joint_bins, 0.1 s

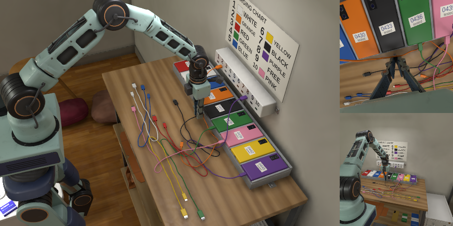R joints -16 54 -14 82 17 43 -10, 624 75 59, 7 1 -100, 9 -100 0, 11. Torso joints 437. Base. Camera 240 -873 1087, 19 68 -71, 96 -28 -1

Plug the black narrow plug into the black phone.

128 129 128 126 128 129 128 0 128 128 128 128
